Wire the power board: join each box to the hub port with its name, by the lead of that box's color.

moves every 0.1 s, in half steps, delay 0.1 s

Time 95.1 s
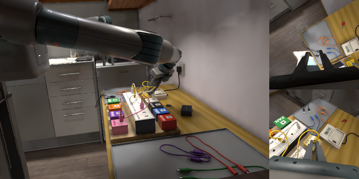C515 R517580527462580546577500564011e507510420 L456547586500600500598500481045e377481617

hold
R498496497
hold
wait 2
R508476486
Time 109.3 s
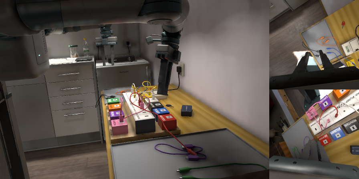C515 R524557438482594472550533580025e513480377 L456547586499600500598501481045e377480617

R559532357463530443500
R557534358467530441503
R554542365469528440500
R549558375472528438511
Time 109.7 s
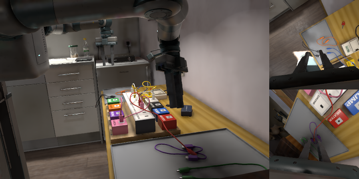C515 R533563415506589455573527562028e512477368 L456547586500600500598500481045e377480617

R539584397476526440500
R529604424479522445507
R517608455485516455500e504578530
R507596477489510467500
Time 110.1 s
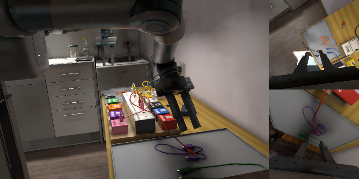C515 R540576399525577441587509548046e511484364 L456547586500600500598500481045e377480617

R502562492492506479500
R500532496
R499510498
hold
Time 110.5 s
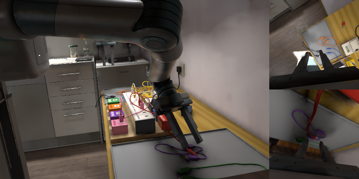C515 R541586398531571437589500545046e511493369 L456547586499600500598501481045e377480617

hold
hold
R496502498504492502476
R496502498507482503500
R493504497508474505500
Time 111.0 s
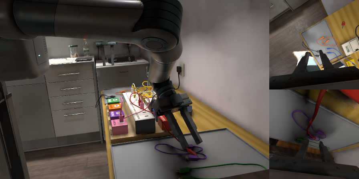C515 R541587398532571438589500546028e511493369 L456547586499600500598501481045e377480617

R493506497508472505500
R493506497507470503500
R493506497507470503500
R493510497504470502500
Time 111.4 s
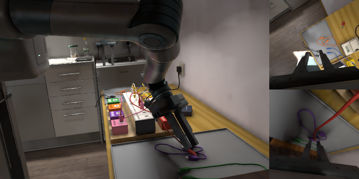C515 R540588398540574446580500560022e510492363 L456547586500600500598501481045e377480617

R493516497504474502500
R495522499503482501500
R496526498
R496520498
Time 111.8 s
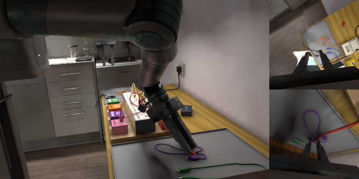C515 R539591397546576453572500570022e509491359 L456547586500600500598501481045e377480617

R499512498
hold
hold
hold
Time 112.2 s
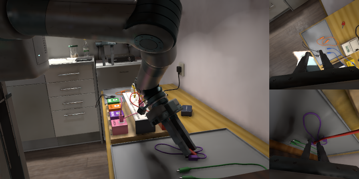C515 R539592397546575454571500570023e508493359 L456547586500600500598500481045e377480617

R499502498501500502478
hold
hold
hold
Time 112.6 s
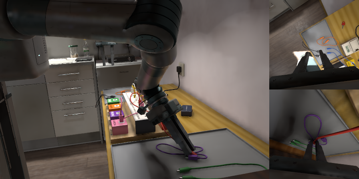C515 R539593398546576454571500571012e508493359 L456547586499600500598501481045e377480617

hold
hold
R501472497504500502500
R501440497506500506500
R499400498511500514500e490416457
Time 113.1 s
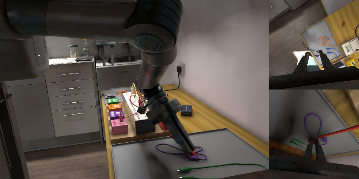C515 R539591398545576454571500571012e508493359 L456547586499600500598501481045e377480617

R497378502514500524500
R493368520523498535500
R490372546528498544500
R484390582535498551500
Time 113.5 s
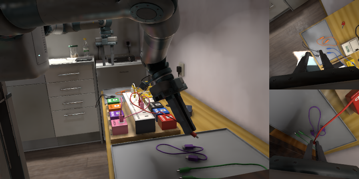C515 R539572399535586462570504571012e506478351 L456547586500600500598500481045e377480617

R479412613538498556500
R476432635540496560500
R474442648542496559500e523500558
R472448652545496559500e527514568
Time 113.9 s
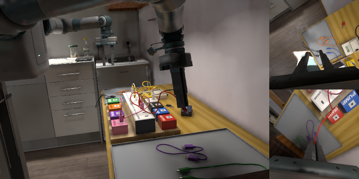C515 R536559416506598480567511574012e506470350 L456547586499600500598501481045e377480617

R473454649547496558500
R473482635547496558500
R477520614546496557500
R485568576539498549500
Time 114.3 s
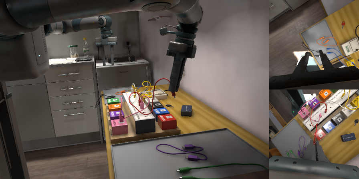C515 R532553440474596504561514578012e510474361 L456547586500600500598500481045e377481617

R490602541533498539500e505614536
R495610515523500526500e498600524
R495598503515500517500e495578519
R497564499
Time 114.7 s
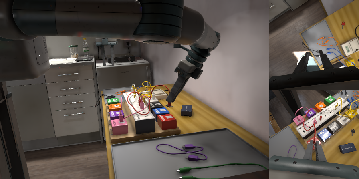C515 R531568448453586519557513581012e511491368 L456547586499600500598501481045e377480617

R497534499
hold
hold
hold
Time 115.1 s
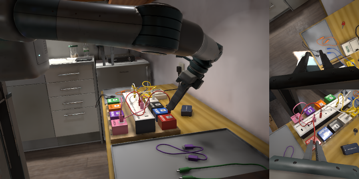C515 R530574448451585521557513581012e511497369 L456547586499600500598501481045e377480617

hold
R498498497
hold
R498496497
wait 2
R498498497
hold
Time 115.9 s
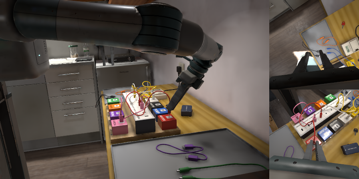C515 R530574448451585521557513581012e511497369 L456547586499600500598501481045e377480617

hold
R496506498501500497500
R496512498500500496500
R496516498
R497516499
R497516499
